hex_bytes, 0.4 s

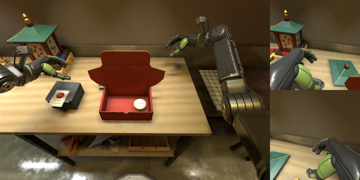R 179 390 590, -70 71 -5, -7 0 100, 52, tips 15 13 124, 24 80 125, 6 80 125, -10 40 66, -21 39 60. L -291 374 417, 56 74 36, 43 11 -90, 64, tips 15 -8 124, 23 -86 126, 6 -86 125, -10 -40 66, -22 -39 60. Base. Head 0 50. Camera 539, 0 77 64, 100 0 0

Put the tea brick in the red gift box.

847696A4C98580767F2BF7FF7888008008788008008728008008008008008008007FF7FC80480080080056D800800800800800800800800800800800800800800800800800800800800
